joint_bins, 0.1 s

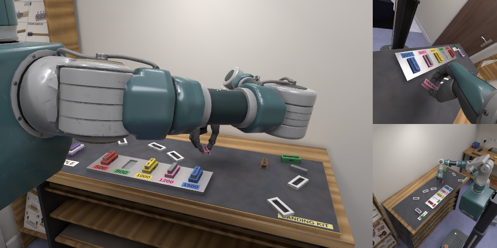R joints 77 50 -80 78 118 -91 -95, 517 -206 84, 1 -1 -100, -54 84 -1, 11, tips 15 33 125, 24 60 125, 6 58 126, -10 40 59, -21 39 54. Torso joints 710. Base. Camera -244 -396 456, 89 29 -36, 32 -95 1

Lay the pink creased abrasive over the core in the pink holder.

129 135 124 144 128 143 145 0 128 128 128 128 128 128 128 128 128 128 128 128 128 128 128 128 128 128 128
